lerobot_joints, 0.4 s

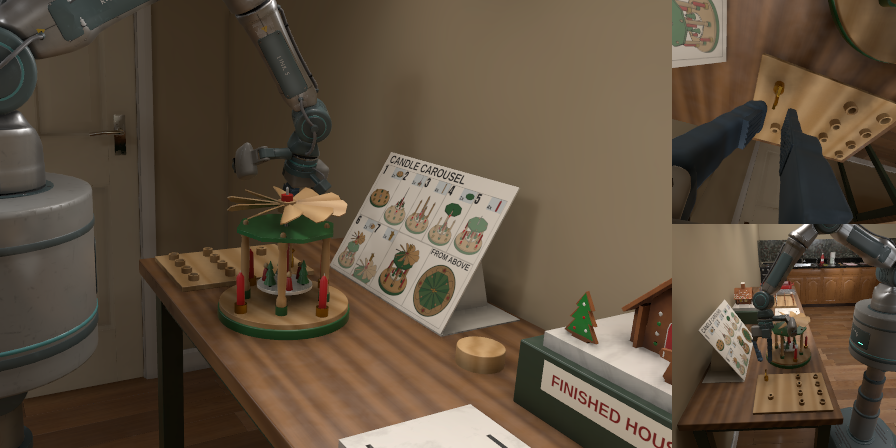R joints 2 55 92 32 37 -109, 638 54 104, 4 32 -95, -99 17 2, 22. Torso joints 375. Base. Camera -234 -1080 481, 64 72 -25, 75 -66 5
{"j1.pos": 2.4, "j2.pos": 54.6, "j3.pos": 91.7, "j4.pos": 32.3, "j5.pos": 36.6, "j6.pos": -109.3, "grip.pos": 24, "t1.pos": 374.9, "forward.pos": 0.0, "left.pos": 0.0, "turn_left.pos": 0.0}

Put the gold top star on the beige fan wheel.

{"j1.pos": 2.3, "j2.pos": 56.7, "j3.pos": 91.3, "j4.pos": 36.1, "j5.pos": 34.4, "j6.pos": -112.3, "grip.pos": 24, "t1.pos": 374.9, "forward.pos": 0.1, "left.pos": 0.0, "turn_left.pos": 0.0}
